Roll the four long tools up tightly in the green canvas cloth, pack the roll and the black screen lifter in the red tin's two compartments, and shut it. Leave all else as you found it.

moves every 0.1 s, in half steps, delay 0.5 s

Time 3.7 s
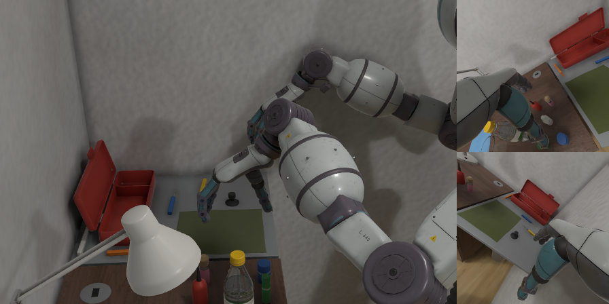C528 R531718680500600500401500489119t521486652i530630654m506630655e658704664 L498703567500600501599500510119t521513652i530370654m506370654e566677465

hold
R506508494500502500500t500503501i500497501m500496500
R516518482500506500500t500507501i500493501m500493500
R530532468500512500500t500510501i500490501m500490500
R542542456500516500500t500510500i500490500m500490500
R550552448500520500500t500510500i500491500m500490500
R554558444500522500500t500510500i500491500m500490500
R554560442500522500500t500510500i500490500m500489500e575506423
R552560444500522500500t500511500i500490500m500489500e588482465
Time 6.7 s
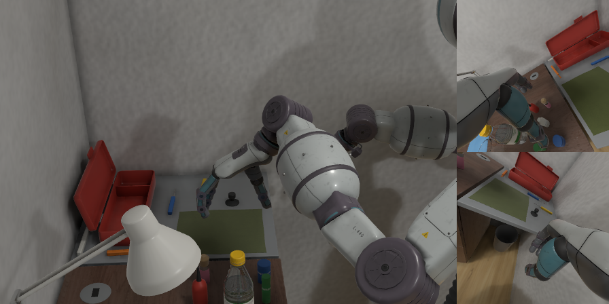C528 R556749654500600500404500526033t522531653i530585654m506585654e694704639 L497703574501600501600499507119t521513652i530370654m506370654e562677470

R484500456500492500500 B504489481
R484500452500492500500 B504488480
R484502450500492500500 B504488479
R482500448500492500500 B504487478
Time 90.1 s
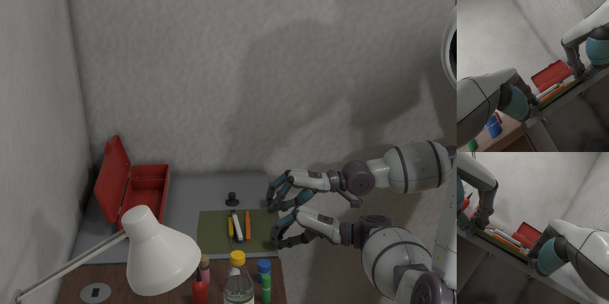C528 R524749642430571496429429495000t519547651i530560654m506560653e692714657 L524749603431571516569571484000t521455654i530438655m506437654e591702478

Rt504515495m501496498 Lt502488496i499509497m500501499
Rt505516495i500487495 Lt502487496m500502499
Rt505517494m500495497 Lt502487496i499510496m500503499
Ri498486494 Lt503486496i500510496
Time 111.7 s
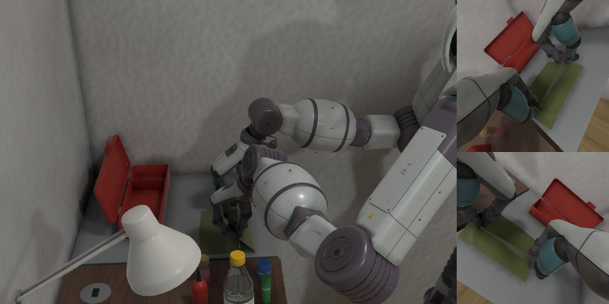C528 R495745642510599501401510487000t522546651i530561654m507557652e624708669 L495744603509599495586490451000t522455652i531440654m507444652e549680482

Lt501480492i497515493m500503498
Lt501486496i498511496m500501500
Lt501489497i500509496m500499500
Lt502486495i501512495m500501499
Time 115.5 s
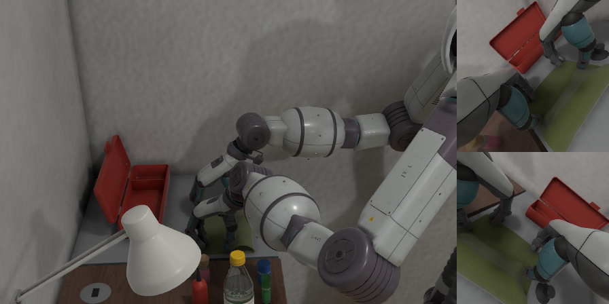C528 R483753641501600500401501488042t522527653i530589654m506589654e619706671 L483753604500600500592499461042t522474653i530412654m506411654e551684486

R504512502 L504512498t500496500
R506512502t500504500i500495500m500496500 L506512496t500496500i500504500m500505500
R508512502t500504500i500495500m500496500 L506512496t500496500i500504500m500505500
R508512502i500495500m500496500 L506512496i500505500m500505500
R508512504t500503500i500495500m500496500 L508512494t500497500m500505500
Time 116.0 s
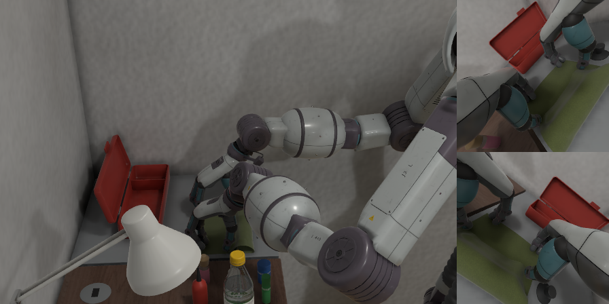C528 R484754641500600500401500488039t521528653i529589654m506588654e619706670 L483753604500600500592500461040t521473653i530412654m506412654e551684486

R508512504t500503500i500494500m500496500 L508512494t500497500i500506500m500505500
R508512504t500503500i500494499m500496500 L508512494t500497501m500505500
R510514504t500503500i500493499m500495500 L508514494t500498501i500507500m500505500
R510512504t501503500i500493499m500495500 L506514494t500497500i500502499m500505500
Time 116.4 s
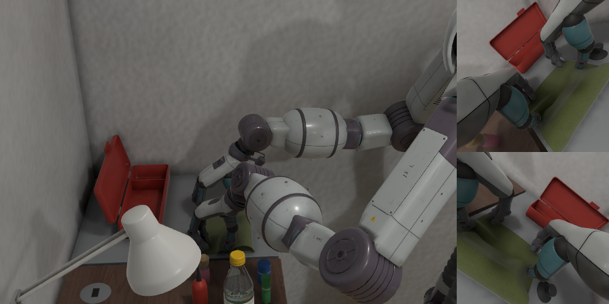C528 R485753641500600499401500488030t521533653i529585655m506582654e621706671 L484753603500600500592500461031t521468653i530414655m506419654e552685486

R508512504t501502501i500495500m500495500 L506514494t500496500m500505500
R506512506t501501501i500495500m500495500 L508514494m500505500
R508512506t501502501i500495500m500495500 L508512494t501497501i500502500m500505500
R510512506t500503500i500494499m500495500 L506512494t501498501i500501500m500505500
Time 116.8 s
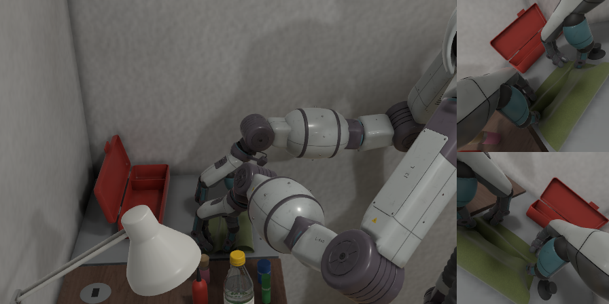C528 R486754641500600499401499488021t520538653i530581655m506577654e622707671 L486753603500600501592501461022t521463653i530416656m506425654e553685484

Rt500503500i500493499m500495500 L506512494t501497501m500505500
R506512506t500503500m500495500 Lt500496500m500505500
Rt500503501i499500500m500495500 L504514496t500496500m500505500
Rt500503501m500495500 Lt500496500
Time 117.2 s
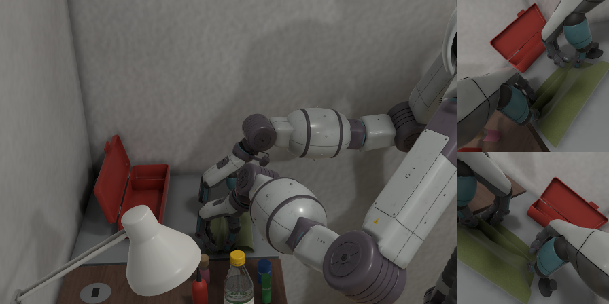C528 R487753641500600499401500488011t521542653i530578655m506570654e623707672 L487753602500600501592500461014t521457653i530413655m506432655e553685484

Rt500504500 Lt501496500
Rt500505500 Lt501495500
Rt499505500 Lt501490497i499508498m501504498
R500510502t499506500 L500512498t502479492i499516496m501508496
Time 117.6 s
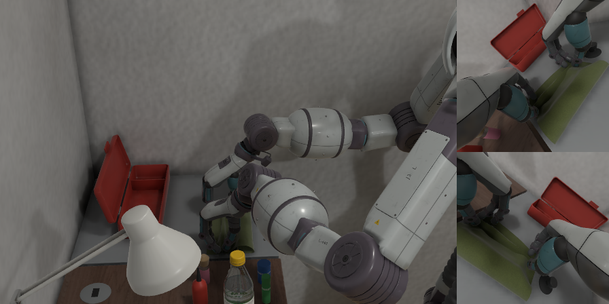C528 R488753641500600499401500488002t521547653i531573655m506565654e624707672 L488753602500600501592500461008t521453653i531412655m506437655e554685483

R502498502t500511496i500492498m500496498 L502498500t503471487i499520494m501511494
R504482502t502522491i500485495m501492496 L504480500
R504466502t503528487i499481493m501489495 L504466500i500511497
R506464500t502524488 L508464500t501479490
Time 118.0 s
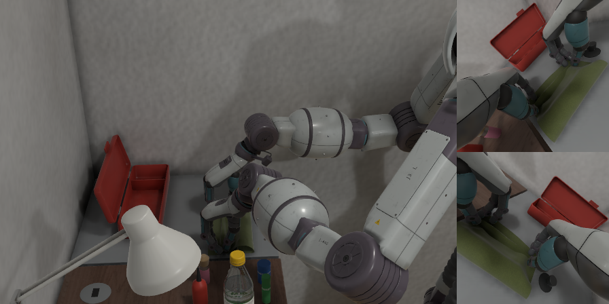C528 R489753642501600500401501488000t522551654i530575655m506561655e624707672 L488753601500600500592500461002t522450654i530416654m506438655e554685483

R508484498m501493496 L508484498
Ri500483493
L500504500
Rt502518491i500485494m500499497
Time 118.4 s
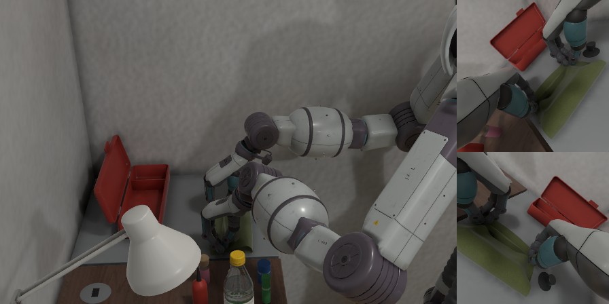C528 R489749642501600500401501488000t522559652i530570654m506558653e624707673 L489748602500600500592500461000t524442651i529424653m506443653e553684482

hold
R502502500t502521489i499483493m500497496
Rt501515493i500487495m500498499 L504504498
R502504500t500507496i500492497m499501500 L504506498
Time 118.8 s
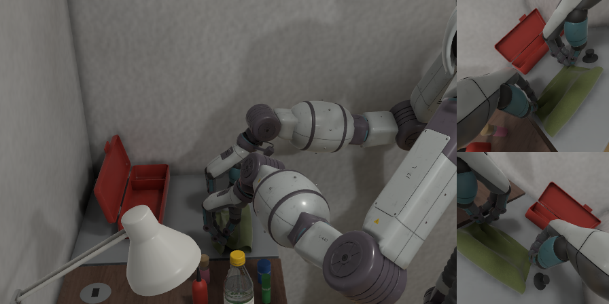C528 R490747642501600500401501488000t522559651i529571654m507557653e625707674 L490746601500600500592499461000t524442651i530424653m506445652e553683482

Rt499500499i500497499m499503502
Rt499494501i500501501m499505503
Ri500501501
Rm499504502
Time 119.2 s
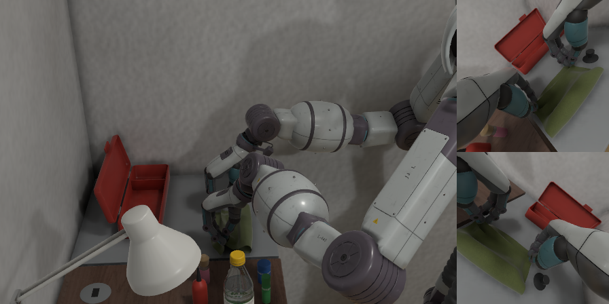C528 R490747642501600500401501488000t522559651i530571654m506559652e625707674 L489746601501600500592499461000t524442651i530424653m506445652e553683482

R502502500t499496501i500501500m499504501
R500498500t499489501i500505500m499509501
R496496500t499482501i500509500m500516501
R492496498t500482501i500509500m501516500
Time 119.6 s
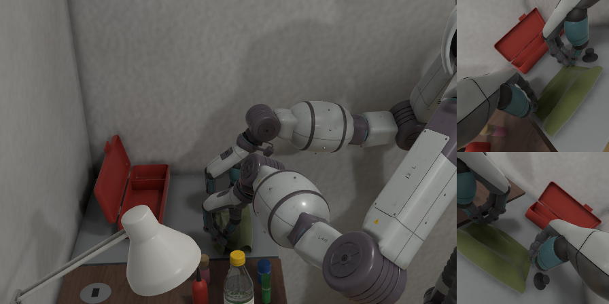C528 R490747642501600500401501488000t522556651i530572655m505561654e625707674 L490746601501600500592499461000t524442651i530424653m506445652e553683482

R490500498m501510499
R490502496t500495500
R490506496t500499500
R492514496
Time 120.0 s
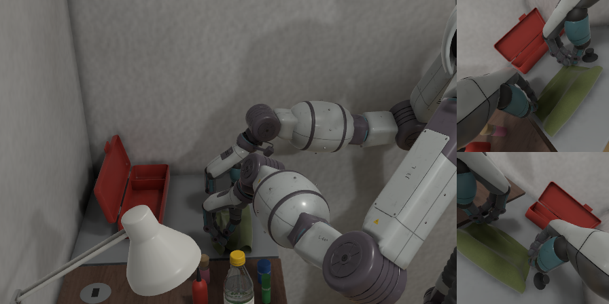C528 R490746642501600500401501488005t521547652i530576655m504570655e624706674 L490746601501600500592499461000t524442651i530424653m506445652e553683482

R496524498i499499500
R500532500t500501500
R502532500
R500526500
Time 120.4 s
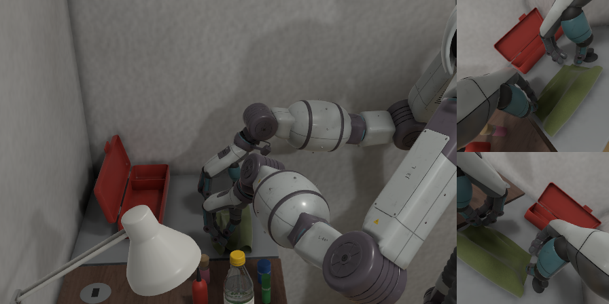C528 R488746642501600500401501488030t521533653i530583655m505583655e622706673 L490746601501600500592499461000t524442651i530424653m506445652e553683482

R500520500
hold
Rm501500500
hold
